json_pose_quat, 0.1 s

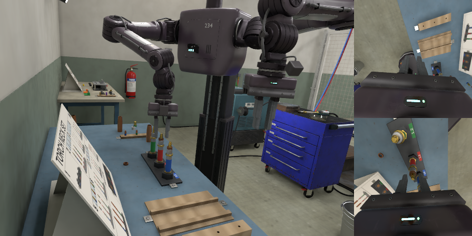R 381 18 141, 12 12 -99, -71 70 0, 30. L 449 400 286, 0 0 -100, 63 -78 0, 20. Base. Camera 1042 561 434, -79 -57 -25, -60 80 8
{"right": {"position": [0.381, 0.018, 0.141], "rotation": [0.078, -0.384, 0.919, 0.031], "gripper": 0.030}, "left": {"position": [0.449, 0.400, 0.286], "rotation": [0.002, 0.943, 0.332, 0.000], "gripper": 0.020}, "base": [0.000, 0.000, 0.000]}

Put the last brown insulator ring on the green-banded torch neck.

{"right": {"position": [0.383, 0.014, 0.170], "rotation": [0.072, -0.373, 0.925, 0.027], "gripper": 0.036}}
